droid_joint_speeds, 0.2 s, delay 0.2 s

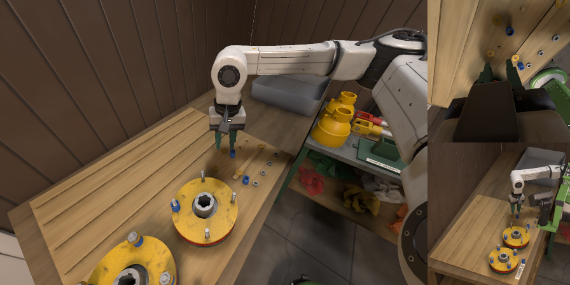R joints 82 93 -93 113 -88 87 -100, 686 -172 949, 0 0 -100, -76 -65 0, 32. Torso joints 375. Base. Camera 493 130 1300, 44 -56 -70, -79 -62 0

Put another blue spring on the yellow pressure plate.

[0.10, -0.12, -0.16, -0.23, -0.16, -0.13, -0.24, 0.66, 0.000, 0.000, 0.000, 0.00]
